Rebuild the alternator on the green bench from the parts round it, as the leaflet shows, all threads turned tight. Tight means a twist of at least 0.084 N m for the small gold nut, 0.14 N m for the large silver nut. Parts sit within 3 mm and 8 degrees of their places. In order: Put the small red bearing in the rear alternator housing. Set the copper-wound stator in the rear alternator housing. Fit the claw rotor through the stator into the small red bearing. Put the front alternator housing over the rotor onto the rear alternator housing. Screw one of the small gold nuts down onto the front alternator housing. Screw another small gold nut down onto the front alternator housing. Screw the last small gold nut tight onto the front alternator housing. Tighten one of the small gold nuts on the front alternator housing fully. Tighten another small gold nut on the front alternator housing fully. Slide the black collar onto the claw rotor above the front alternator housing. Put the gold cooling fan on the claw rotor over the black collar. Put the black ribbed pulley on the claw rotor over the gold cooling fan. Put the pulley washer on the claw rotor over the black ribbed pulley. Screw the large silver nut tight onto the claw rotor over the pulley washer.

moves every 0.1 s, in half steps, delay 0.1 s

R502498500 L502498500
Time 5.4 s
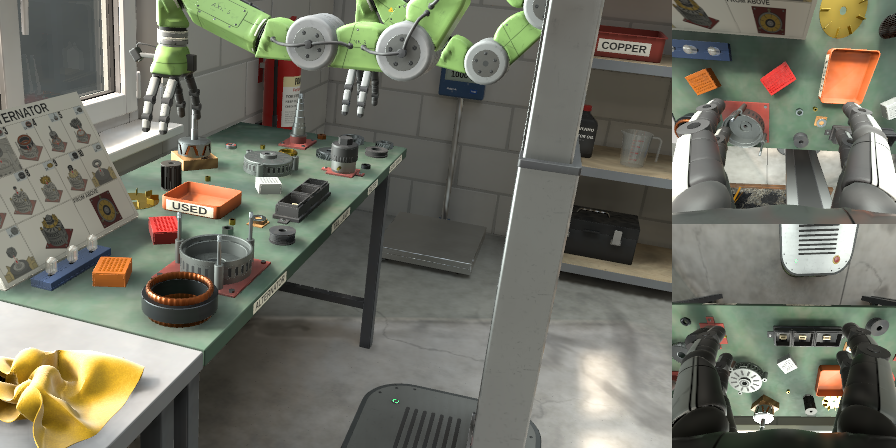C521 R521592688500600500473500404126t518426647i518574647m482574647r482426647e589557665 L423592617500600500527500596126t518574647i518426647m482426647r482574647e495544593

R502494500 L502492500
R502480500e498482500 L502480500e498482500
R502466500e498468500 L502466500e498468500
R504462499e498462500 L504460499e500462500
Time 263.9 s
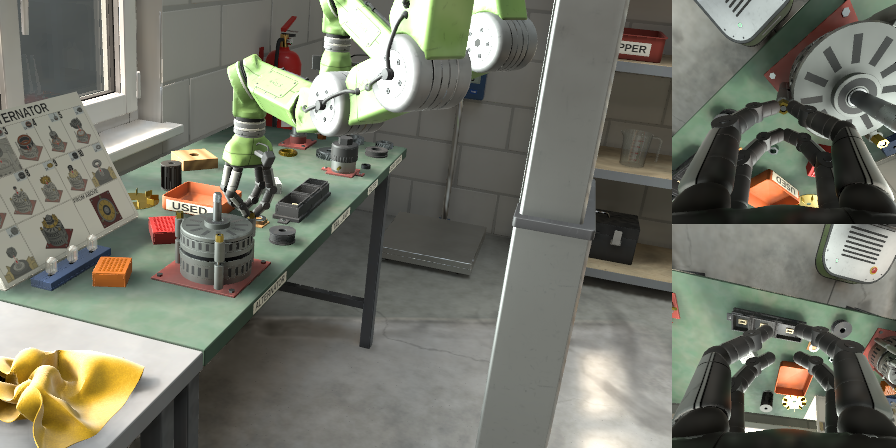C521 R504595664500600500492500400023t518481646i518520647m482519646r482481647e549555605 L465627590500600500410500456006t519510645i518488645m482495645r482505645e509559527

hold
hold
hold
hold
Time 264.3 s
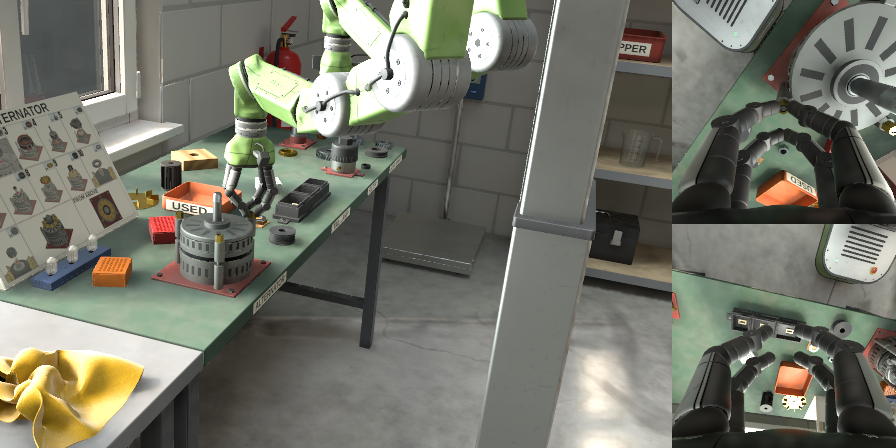C521 R504595664500600500492500400023t518481646i518520647m482519646r482481647e549555605 L466627591500600500408500461006t519510645i518488645m482495645r482505645e509559527

L501496496
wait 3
L504496497500512500500
L505496497500526500500
L505496497500530500500
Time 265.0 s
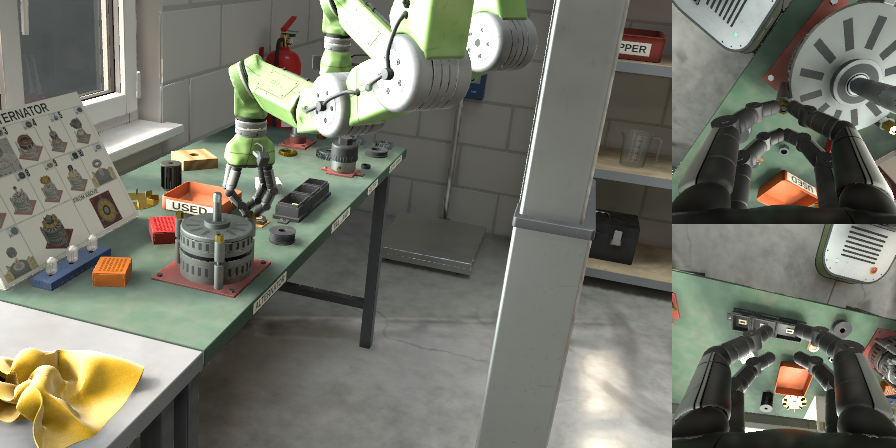C521 R504595664500600500492500400023t518481646i518520647m482519646r482481647e549555605 L466627591500600500406500467006t519510645i518488645m482495645r482505645e510559527

L505496497500528500500
L505496497500524500500
L504496497500520500500
hold
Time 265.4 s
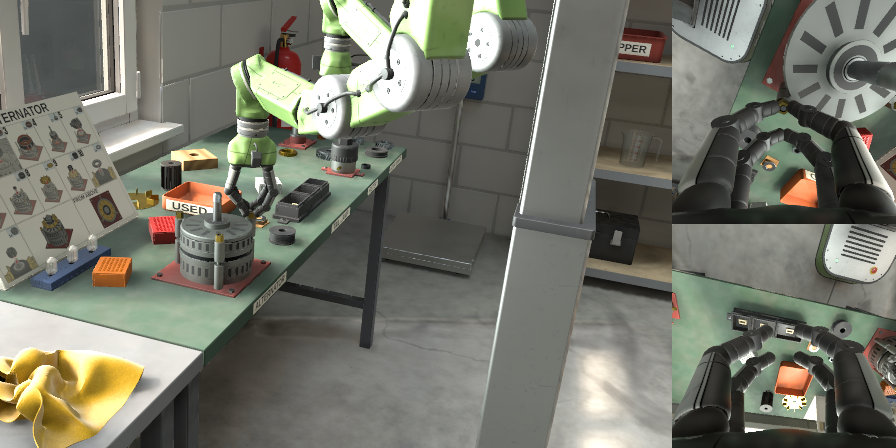C521 R504595664500600500492500400023t518481646i518520647m482519646r482481647e549555605 L467627591500600500401500486006t519510645i518488645m482495645r482505645e510559527

L501496496498504500500
L501496496
hold
hold
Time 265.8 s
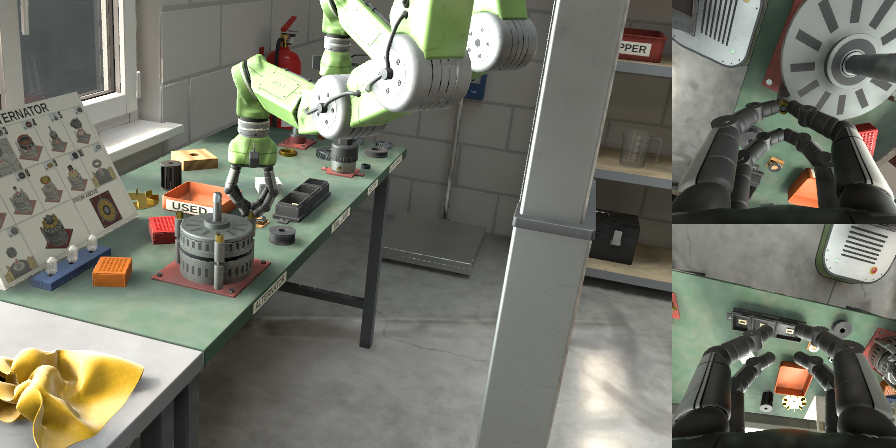C521 R504595664500600500492500400023t518481646i518520647m482519646r482481647e549555605 L467627591500600500401500489006t519510645i518488645m482495645r482505645e510559527

hold
hold
hold
hold
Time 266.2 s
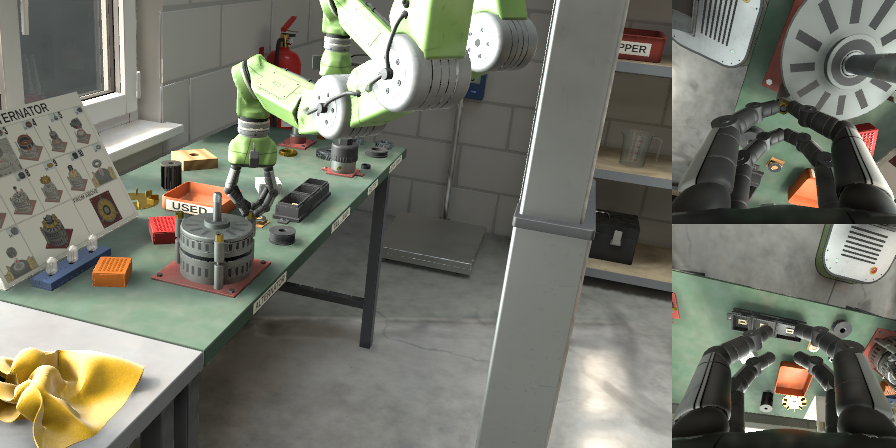C521 R504595664500600500492500400023t518481646i518520647m482519646r482481647e549555605 L467627591500600500401500489006t519510645i518488645m482495645r482505645e510559527

hold
hold
hold
hold
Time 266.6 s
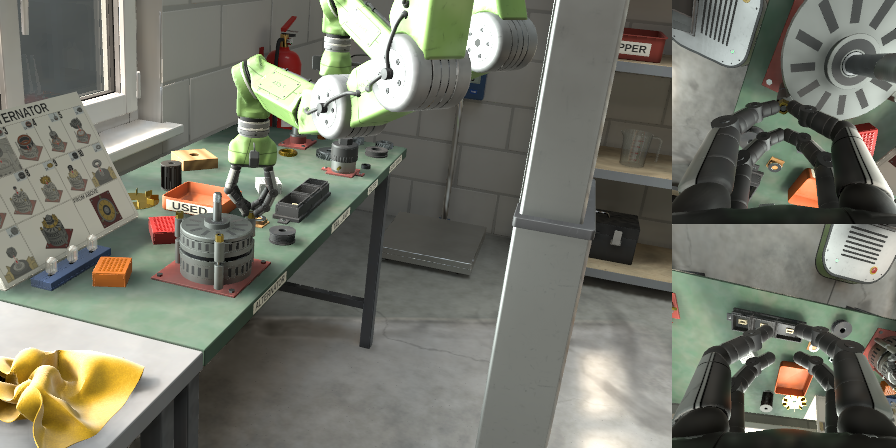C521 R504595664500600500492500400023t518481646i518520647m482519646r482481647e549555605 L467627591500600500401500489006t519510645i518488645m482495645r482505645e510559527

L503496495500512500500
L505496497500524500500
L505496497500528500500
L505496495500528500500
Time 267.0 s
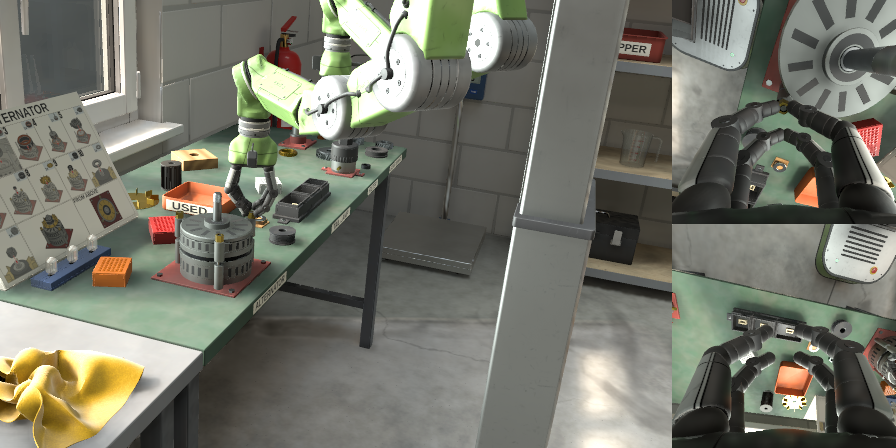C521 R504595664500600500492500400023t518481646i518520647m482519646r482481647e549555605 L467627591500600500400500500006t519510645i518488645m482495645r482505645e510560527

L505496495500524500500i501540473
L503496495500518500500i501540473
L503496495i501540473
Li502540473
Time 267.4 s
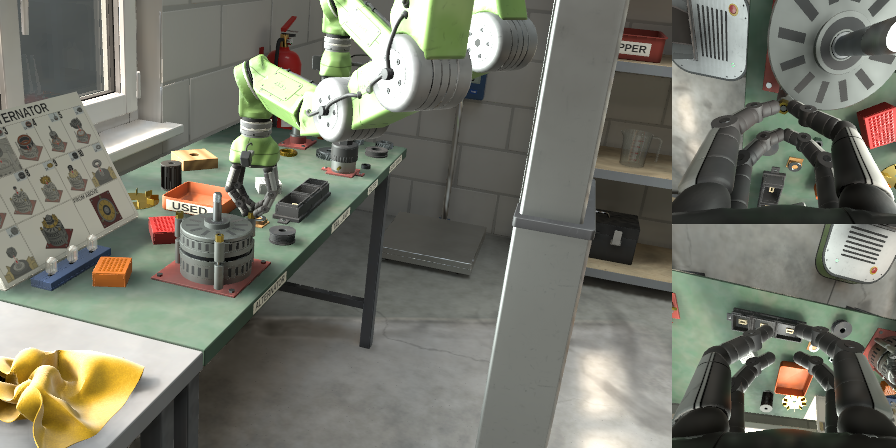C521 R504595664500600500492500400023t518481646i518520647m482519646r482481647e549555605 L468627591501600500401500516006t519510645i518488645m482495645r482505645e511560526

Li502540473
Li502540473
L501496496498504500500i502540473
L503496495498516500500t499472483i502540473
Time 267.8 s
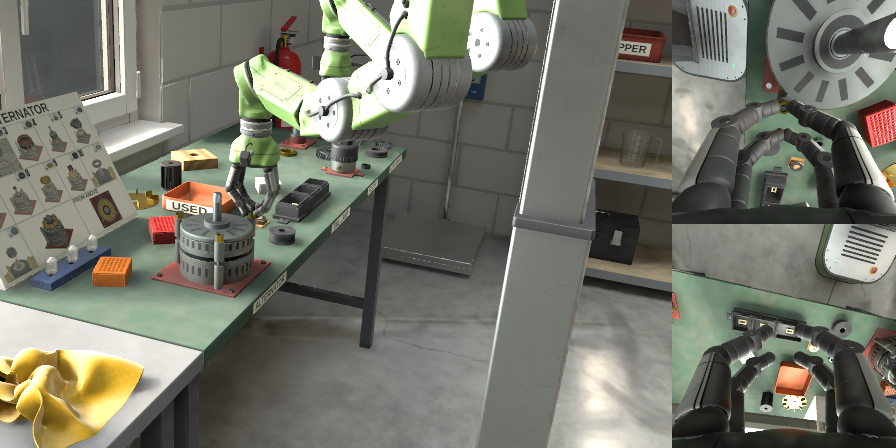C521 R504595664500600500492500400023t518481646i518520647m482519646r482481647e549555605 L468627591501600500401501516006t519510645i518488645m482495645r482505645e511560526

L505496495500526502500i502540473
L505496495500528502500i502540472
L505496495500524500500i502540472e500508500
Li502540472
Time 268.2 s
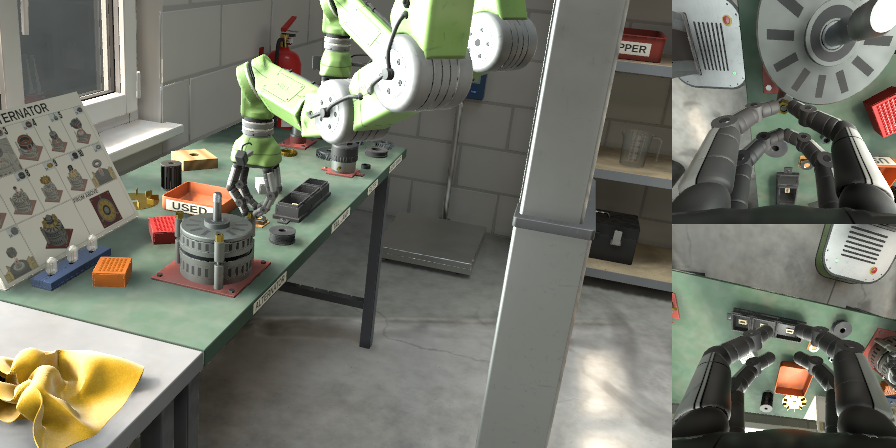C521 R504595664500600500492500400023t518481646i518520647m482519646r482481647e549555605 L469627591500600500406500533006t520510645i518488645m482495645r482505645e511562526

Lt498472483i502540473
Li502540473
Li502540473
Lt498478488i502532481m500530480r500470480
L501496496500502500500t500492497i501512496m500511495r500489495
Lt500501500i500500501m500499500r500501500
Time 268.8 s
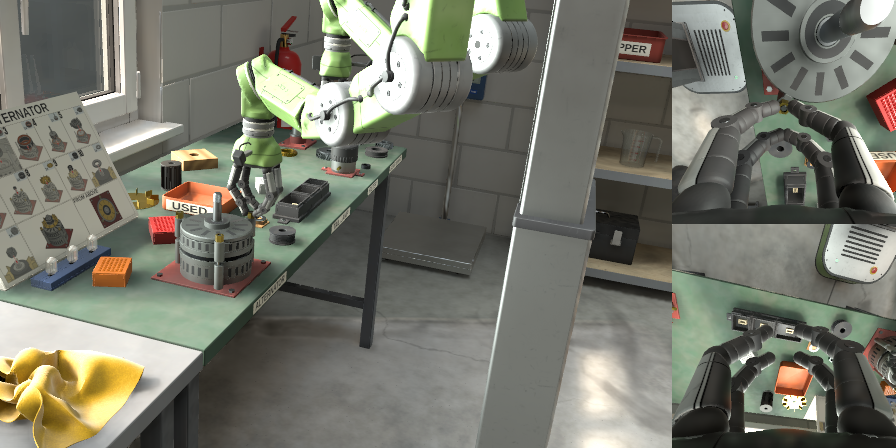C521 R504595664500600500492500400023t518481646i518520647m482519646r482481647e549555605 L469627591500600500407500536007t519511646i518487646m482495645r482505645e511562526

Lt500501500i500499500
Lt500501499i500499499m500499499r500501499
Lt500501499i500498499m500499499r500501499
Lt500505499i500495499m500493500r500507500
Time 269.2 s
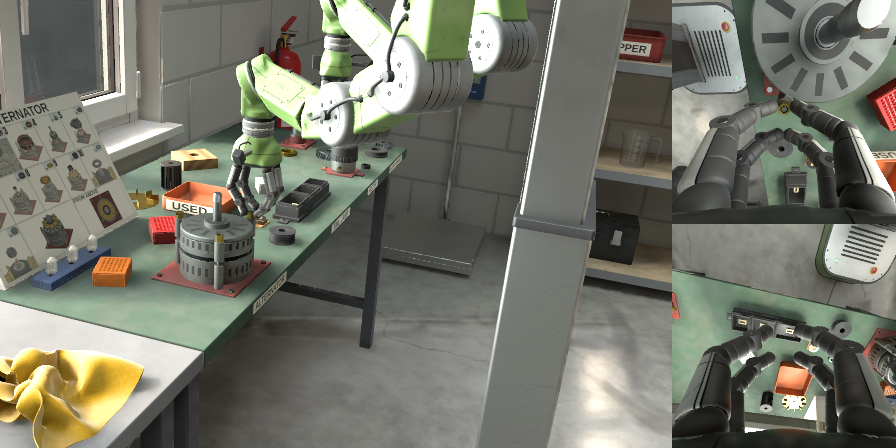C521 R504595664500600500492500400023t518481646i518520647m482519646r482481647e549555606 L469626590500600500407500537012t520513645i518485646m482493645r482507645e511562526

Lt499508500i500493500m500490501r500510501
Lt499507501i500495500m500490501r500510501
Lt499502501i500499501m500493501r500507501
Lm500496501r500504501
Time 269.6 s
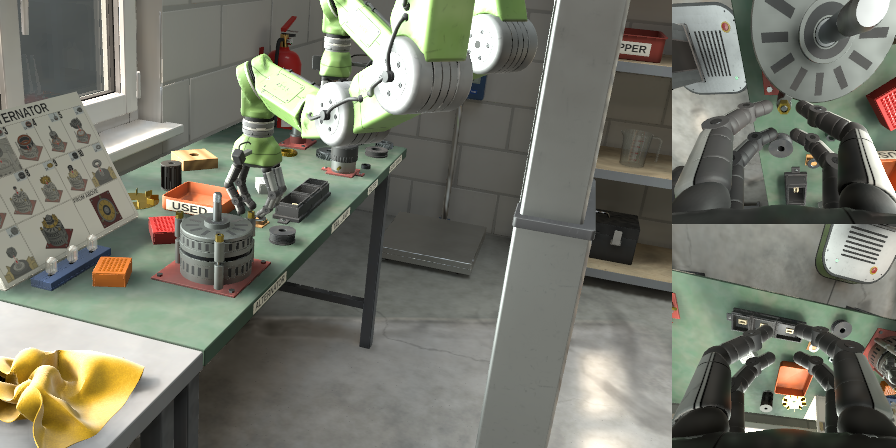C521 R504595664500600500492500400023t518481646i518520647m482519646r482481647e549555606 L469626590500600500407500537025t519521646i518479646m482483646r482517646e511562526

L502496498
L502492498
L500480498
L500466500500498500500
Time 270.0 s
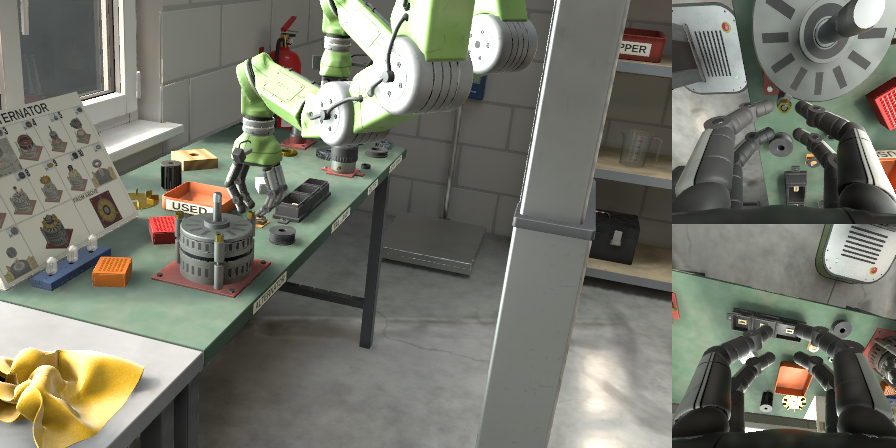C521 R504595664500600500492500400023t518481646i518520647m482519646r482481647e549555606 L469624590500600500407500537023t519519646i518481647m482481646r482519646e511561526

L500456500500494500500
L500452502500494500500
L500460502500494500500
L500472502500494500500
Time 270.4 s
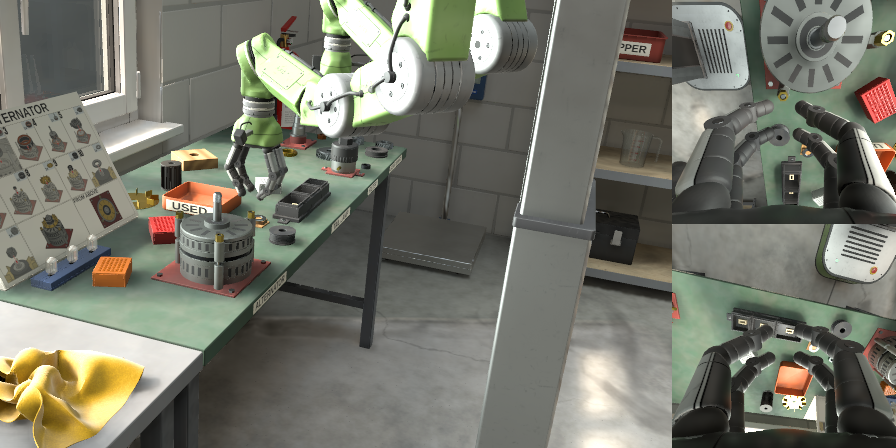C521 R504595664500600500492500400023t518481646i518520647m482519646r482481647e549555606 L469615591500600500405500533023t519519646i518481646m482481646r482519646e511558527

L500486498
hold
L502498498
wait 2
B500498500
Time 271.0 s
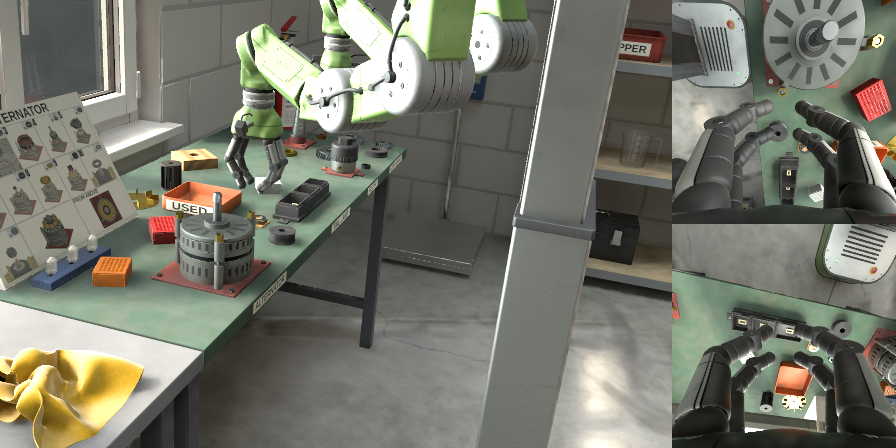C521 R504595664500600500492500400023t518481646i518520647m482519646r482481647e549555606 L469613592500600500405500531023t519519646i518481646m482481646r482519646e511557527

B500494500
B500489500
B500484500
B499480500
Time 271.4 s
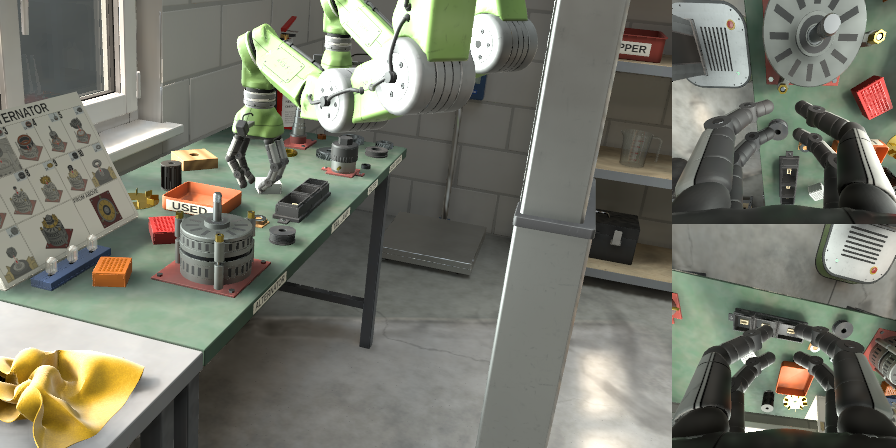C521 R505594666501600500492500400023t518481646i518520647m482519646r482481647e550555610 L469613594500600500405500531023t519519646i518481646m482481646r482519646e512557531

B499476500
B499472500
B499468500
B499464499
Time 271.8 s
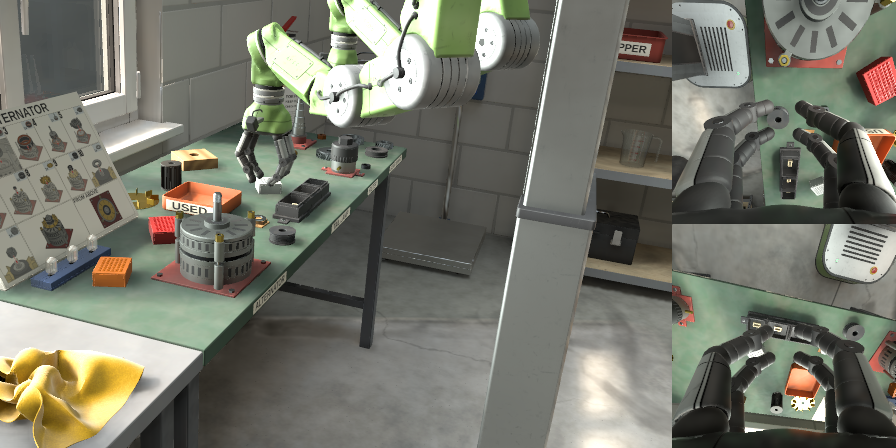C521 R509594677500600500492500400023t518481646i518520647m482519646r482481647e555555621 L474613605500600500405500531023t519519646i518481646m482481646r482519646e516557543

B499461499
B499457500
B499454500
B499451500
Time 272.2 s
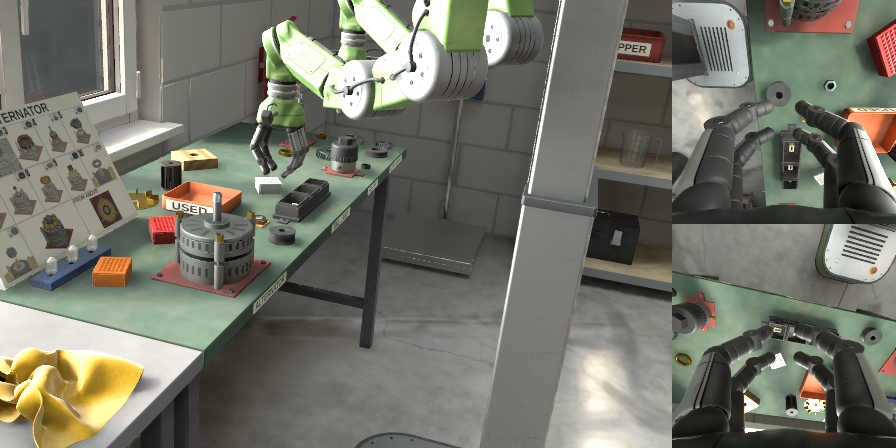C521 R515594694500600500492500400023t518481646i518520647m482519646r482481647e561555639 L480613622500600500405500531023t519519646i518481646m482481646r482519646e522557560

B499449500
B498447500
B498445499
B498442499
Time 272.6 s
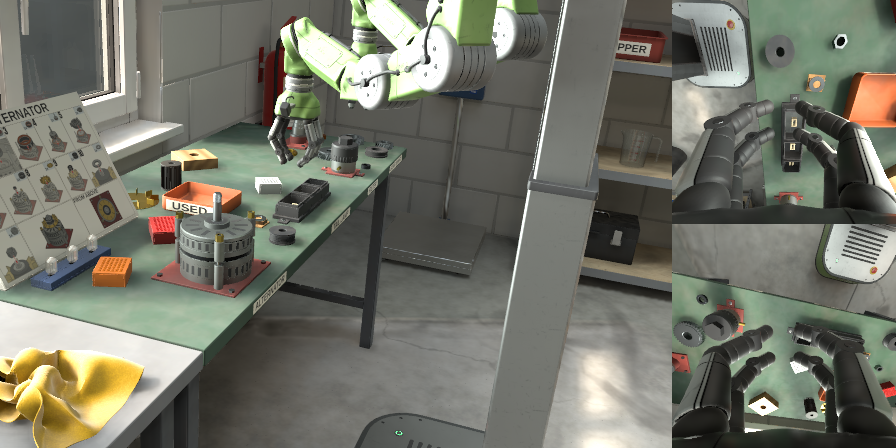C521 R523595716500600500492500400023t518481646i518520647m482519646r482481647e569555661 L487613644500600500405500531023t519519646i518481646m482481646r482519646e530557583

B499441500
B499440500
B499438500
B498438500
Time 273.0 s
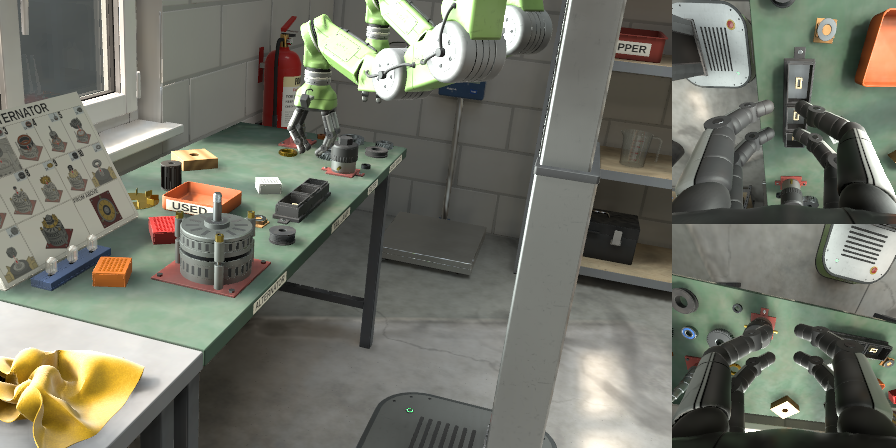C521 R532595741500600500492500400023t518481646i518520647m482519646r482481647e578555686 L496613669500600500405500532023t519519646i518481646m482481646r482519646e539557608

B498439500
B498438499
B498439499
B498440500
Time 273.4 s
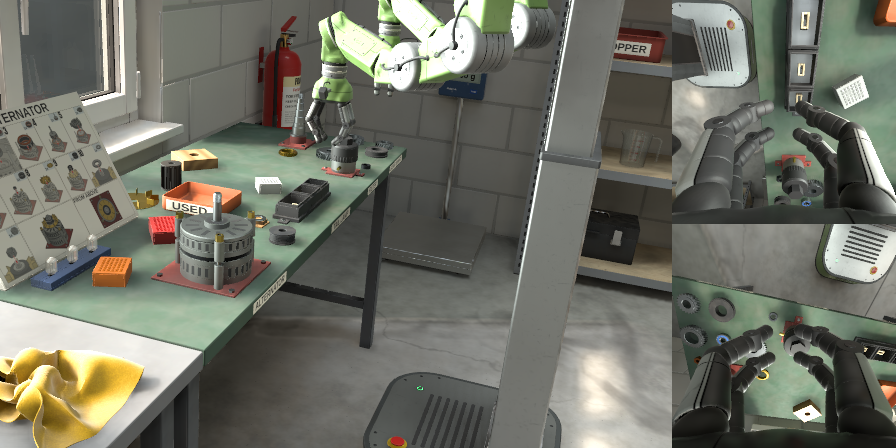C521 R542595767500600500492500400023t518481646i518520647m482519646r482481647e587555712 L506613695500600500405500532023t519519646i518481646m482481646r482519646e549557634

B499440500
B499442500
B499444499
B498446499
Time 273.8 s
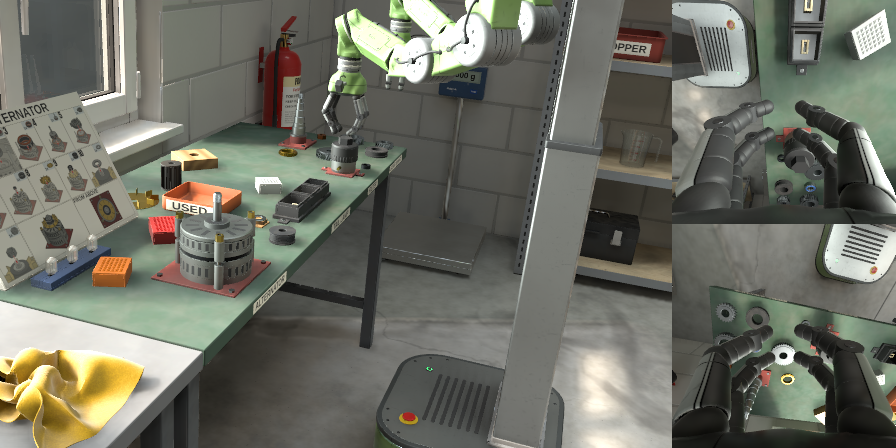C521 R550595792500600500492500400023t518481646i518520647m482519646r482481647e596555736 L515613720500600500405500532023t519519646i518481646m482481646r482519646e557557658

B498448500
B499450500
B499453500
B499456500
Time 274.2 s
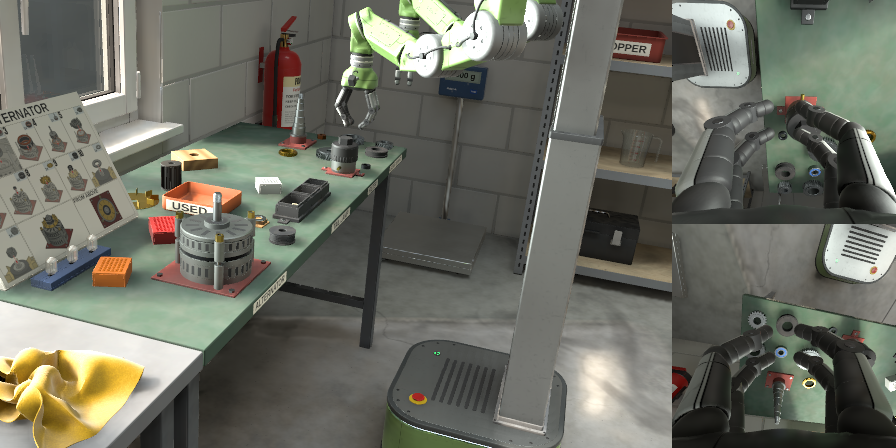C521 R559594813500600500492500400023t518481646i518520647m482519646r482481647e604555757 L523613742500600500405500532023t519519646i518481646m482481646r482519646e565557679

B499460500
B499464500
B499467500
B499470500
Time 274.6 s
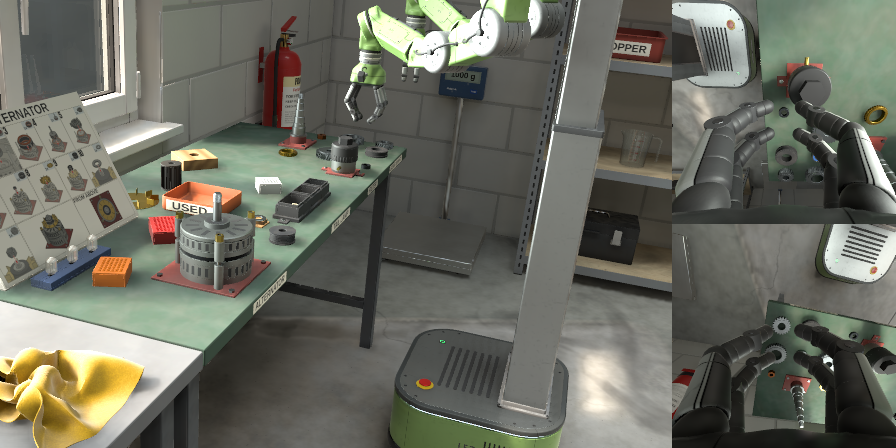C521 R564595830500600500492500400023t518481646i518520647m482519646r482481647e610555773 L528613758500600500405500532023t519519646i518481646m482481646r482519646e571557695

B499475499
B499479499
B500483500
B500487501
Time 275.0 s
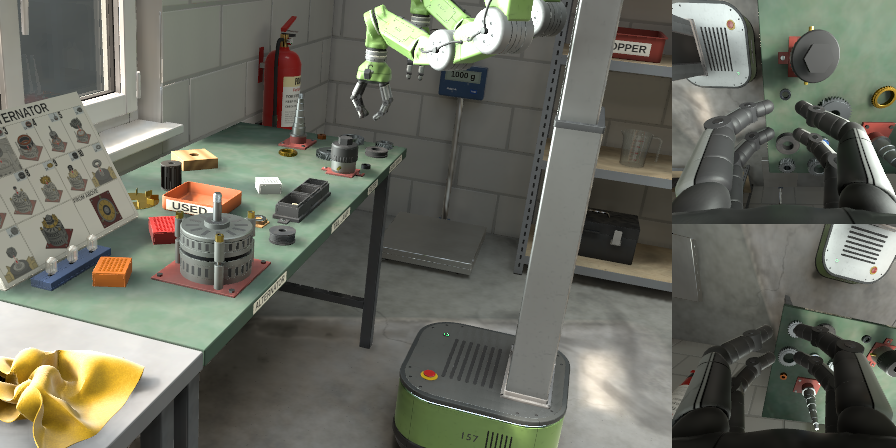C521 R568595840500600500492500400023t518481646i518520647m482519646r482481647e613555782 L532613768500600500405500532023t519519646i518481646m482481646r482519646e574557704

B500492500
hold
hold
hold
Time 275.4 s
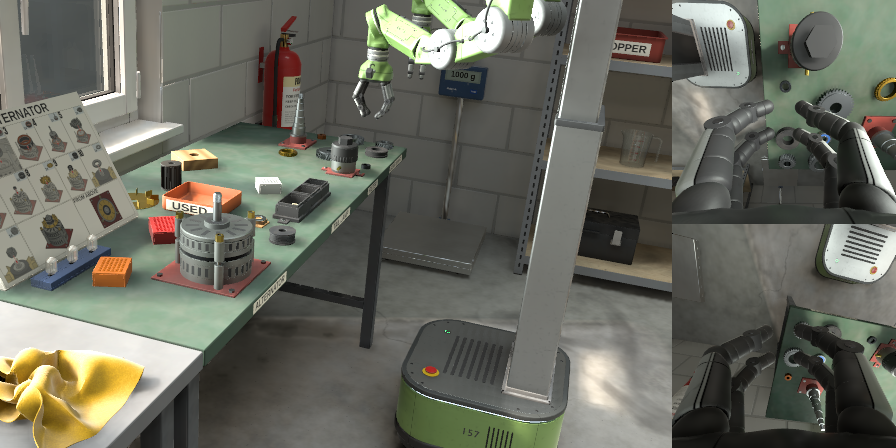C521 R569595843500600500492500400023t518481646i518520647m482519646r482481647e614555784 L533613771500600500405500532023t519519646i518481646m482481646r482519646e575557706

hold
hold
hold
L500506502500492500500t500505500i500495500m500494500r500506500
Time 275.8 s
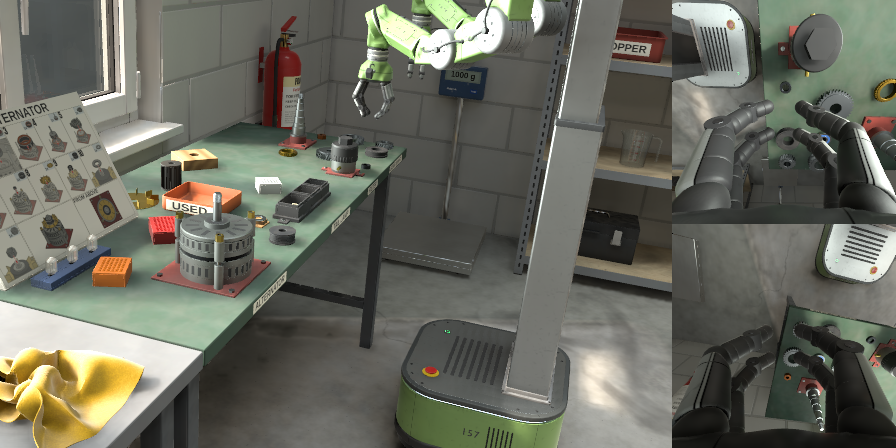C521 R569595842500600500492500400023t518481646i518520647m482519646r482481647e614555784 L533613771500600500405500532023t519519646i518481646m482481646r482519646e575557706

L499514504500482500500t500509500i500491500m500491500r500509500
L498526509500470500500i500492500
L496536513500460502500
L496550513500460502500
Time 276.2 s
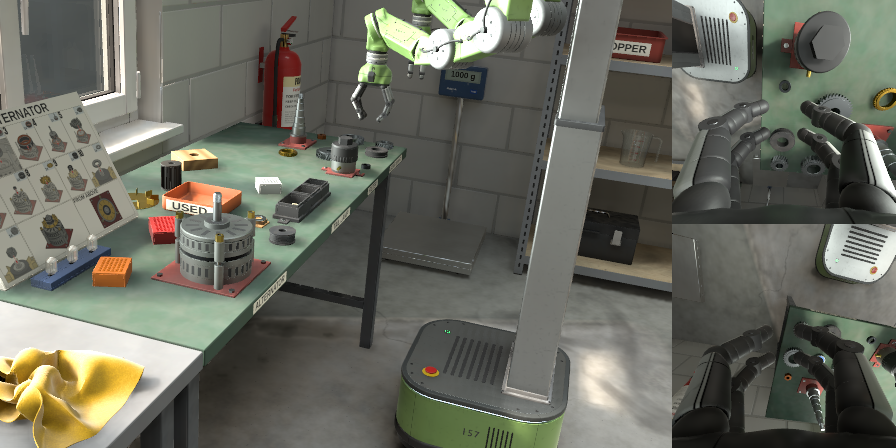C521 R569595842500600500492500400023t518481646i518520647m482519646r482481647e614555784 L533618773500600499401500515038t519528646i518473647m482473647r482527646e574557708

L498558513502466500500
L499564506502480500500
L500566500502492502500
L502560498
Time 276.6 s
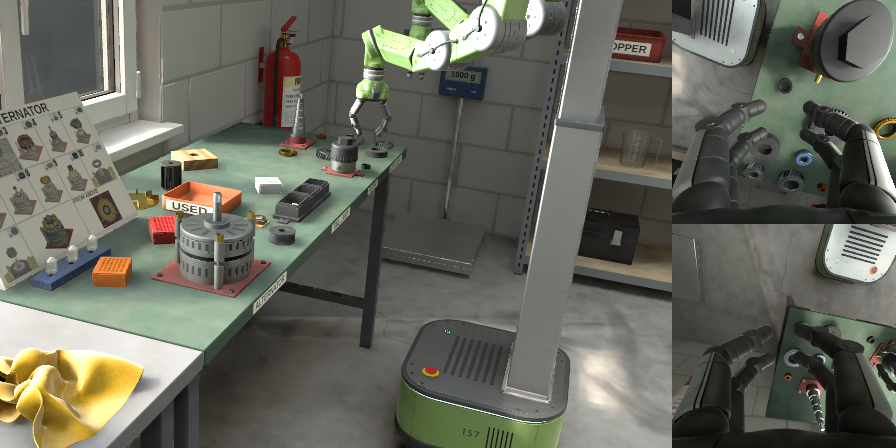C521 R569595843500600500492500400023t518481646i518520647m482519646r482481647e614555784 L532631775500600499400500494040t519528646i518472647m482472647r482528647e572560710

L502550498
L502536498
L502522498500500500500
L500510498
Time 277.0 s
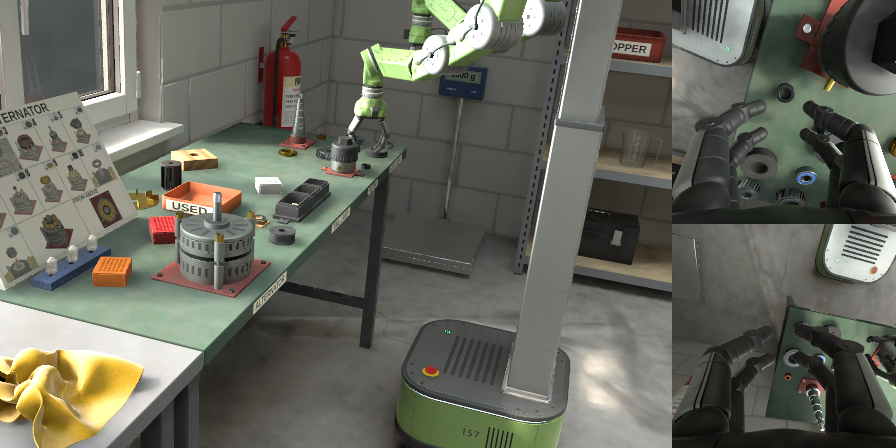C521 R569595842500600500492500400023t518481646i518520647m482519646r482481647e614555784 L532642775500600500400500494040t519528646i518472647m482472647r482528646e572561712

hold
hold
hold
L501504496e500490500
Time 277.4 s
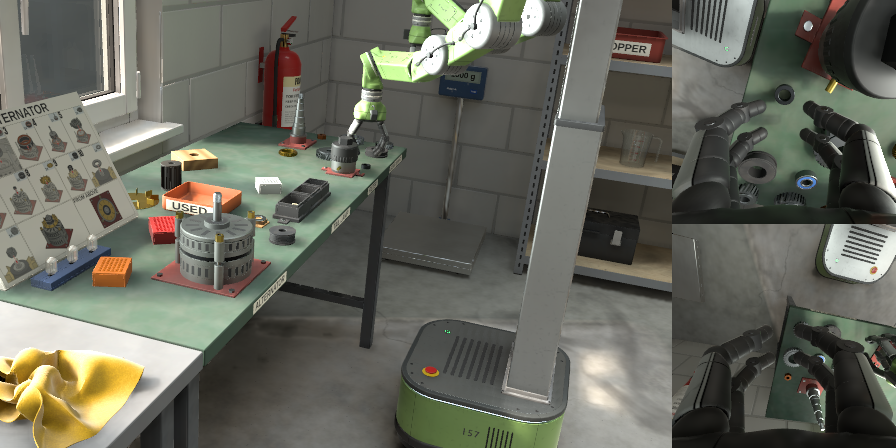C521 R569595843500600500492500400023t518481646i518520647m482519646r482481647e614555784 L532643775500600500400500494040t519528646i518472647m482472647r482528646e572561712

L501510496502500502500
L501520496
L501528494
L501528496500500500500
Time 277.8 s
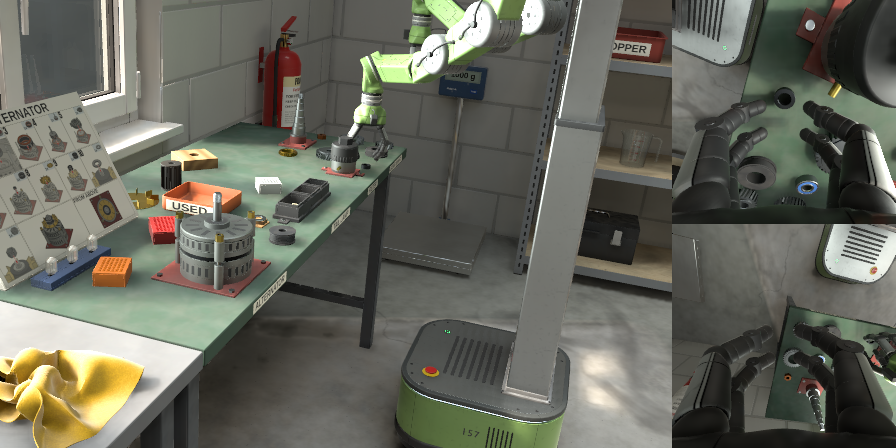C521 R569595843500600500492500400023t518481646i518520647m482519646r482481647e614555784 L532647775500600500400500494040t519528646i518472647m482472647r482528646e571561712

L501524496
L502516498
L502508498
L502502498
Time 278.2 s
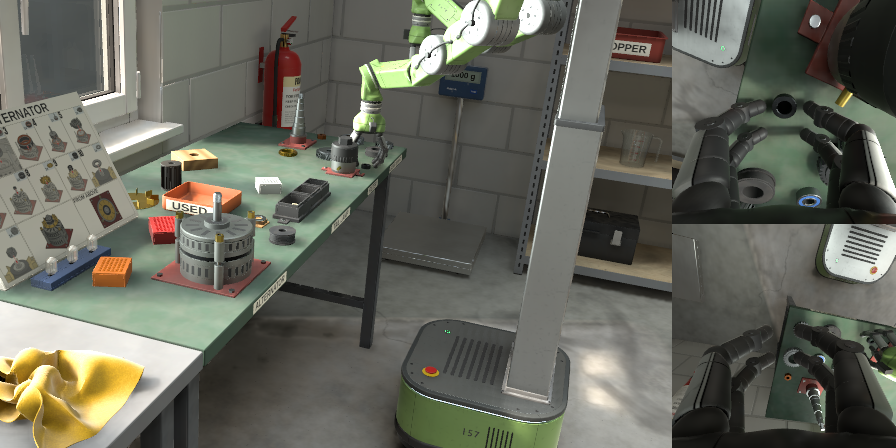C521 R569595843500600500492500400023t518481646i518520647m482519646r482481647e614555784 L532651775500600500400500494040t519528646i518472646m482472647r482528646e571562713

hold
hold
Lt500496500i500505500m500505500r500495500
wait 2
Lt500496500i500504500m500505500r500495500
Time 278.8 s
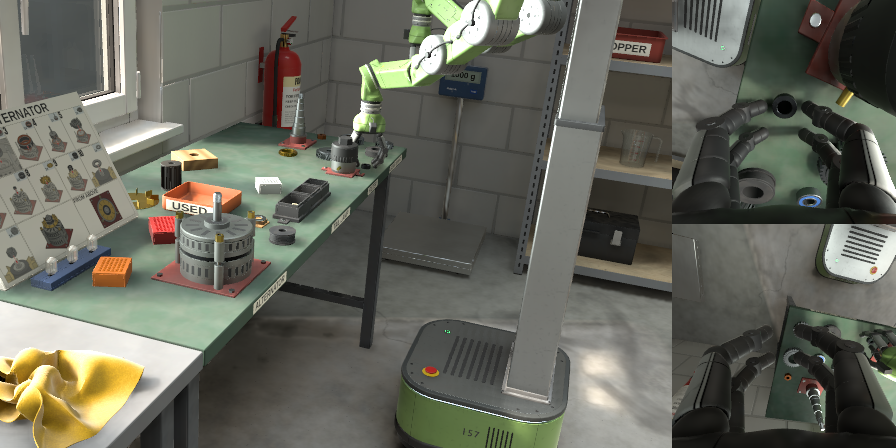C521 R569595843500600500492500400023t518481646i518520647m482519646r482481647e614555784 L532651774500600500400500494034t519525646i518475646m482476646r482524646e571562713

Li500504500m500505500r500495500
Lt500496500i500504500r500495500
Lt500496500i500504500m500505500r500495500
Li500504500m500505500r500495500
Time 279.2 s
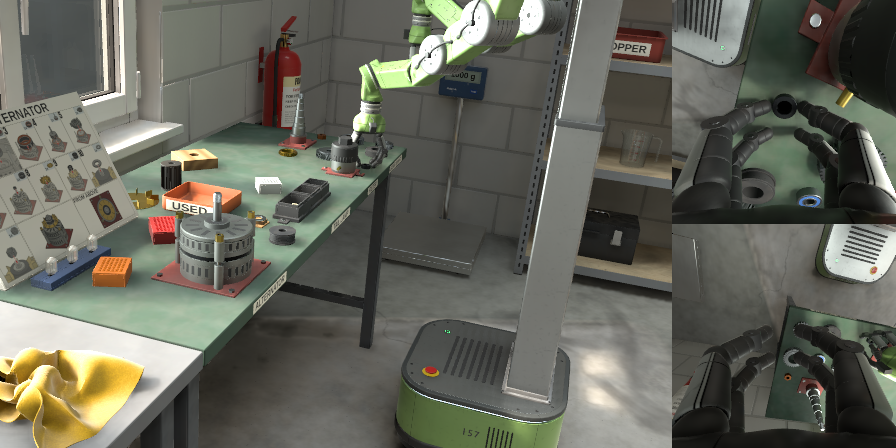C521 R569595843500600500492500400023t518481646i518520647m482519646r482481647e614555784 L532651774500600500400500494026t519521646i518479646m482480646r482519646e571562713

Lt500501500i500499500r500495500
Lm500505500r500495500
Lm500505500r500495500
Lr500495500
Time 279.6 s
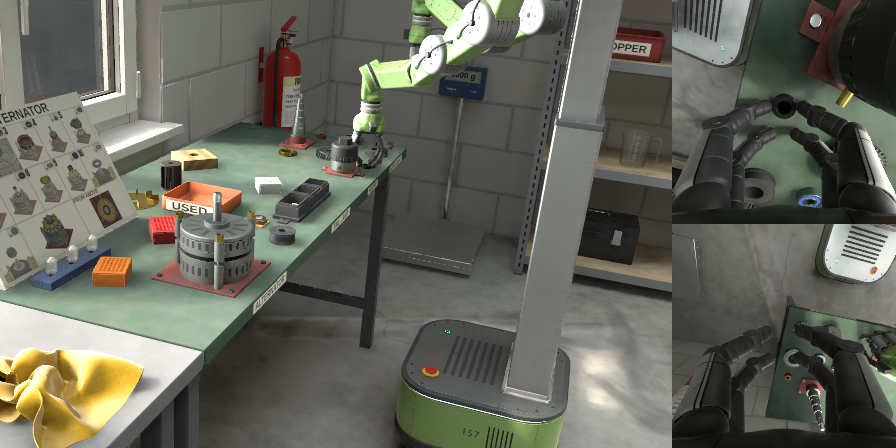C521 R569595843500600500492500400023t518481646i518520647m482519646r482481647e614555784 L532651774500600500400500494027t519521646i518479646m482485646r482514647e571562713

Lm500505500r500495500
Lt500501500m500505500r500495500
Lm500505500r500495500
Lm500505500r500495500
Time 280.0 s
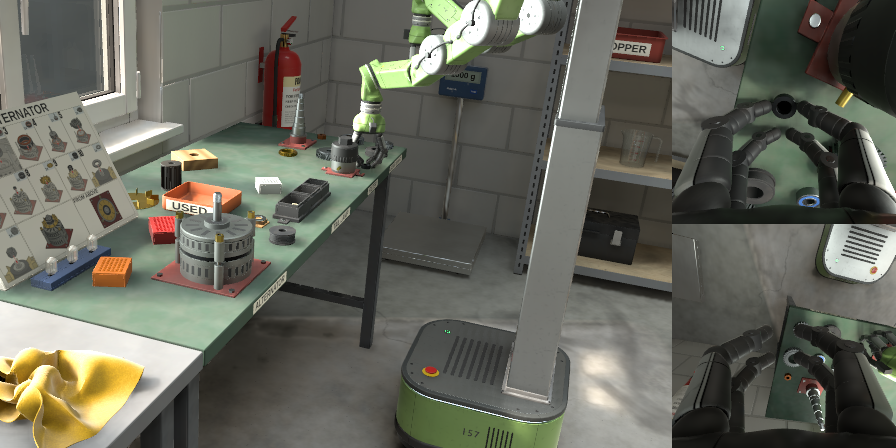C521 R569595843500600500492500400023t518481646i518520647m482519646r482481647e614555784 L532651774500600500400500494028t519522646i518478646m482491647r482509647e571562713

Li500501500m500501500r500499500
Lt500495499i500507498m500506497r500494497
Lt500490498i500513496m500512494r500488494
Lt500488497i500516495m500516492r500484492
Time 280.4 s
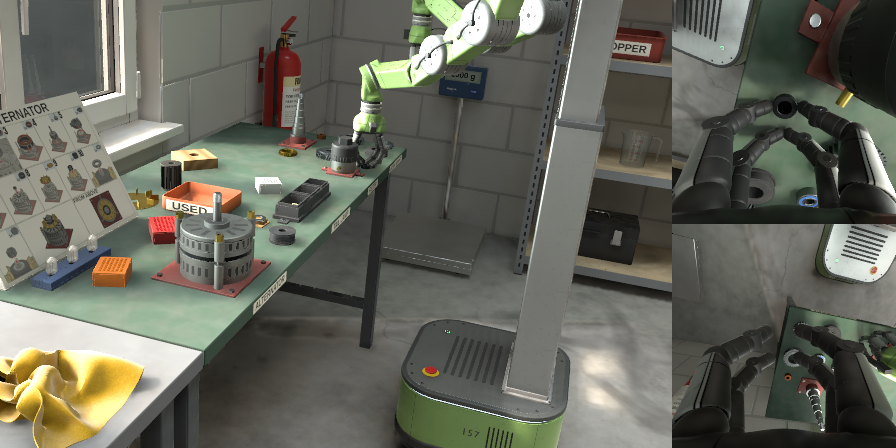C521 R569595843500600500492500400023t518481646i518520647m482519646r482481647e614555784 L532651774500600500400500494023t519520646i518481646m482494646r482506646e571562713

hold
Li500515495m500516493r500484493
L502498498t500489496
L502492498
L500478500500500498500i500515495r500484492
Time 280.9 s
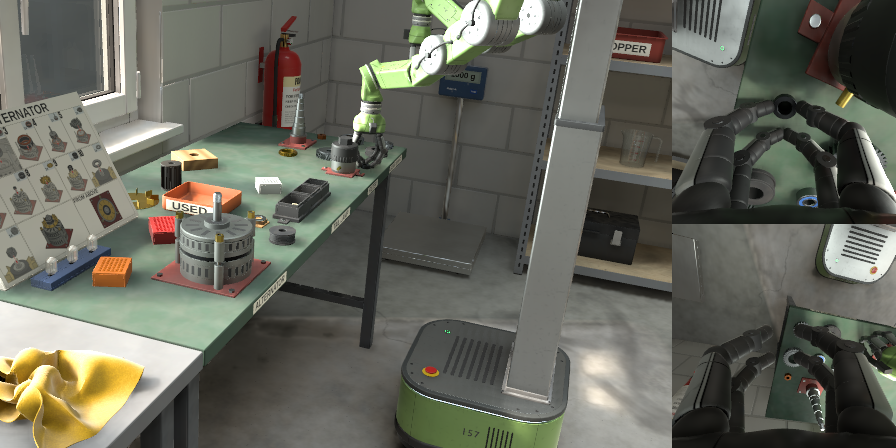C521 R569595843500600500492500400023t518481646i518520647m482519646r482481647e614555784 L532651774500600500400500494022t519520646i518482646m482494646r482505646e571562712

L500460500
L500440498
L502422498
L499408496
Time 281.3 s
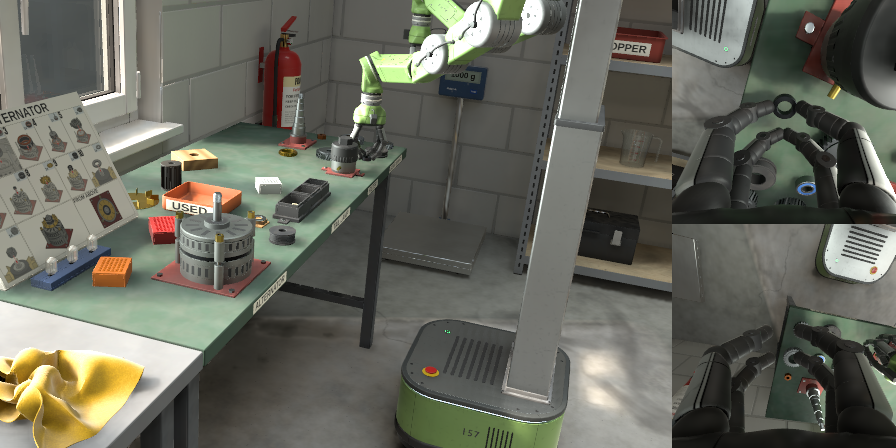C521 R569595843500600500492500400023t518481646i518520647m482519646r482481647e614555784 L532641774500600500400500494022t519520646i518482646m482494646r482505646e572560710

L498404492
L493410483
L485426466
L477448446
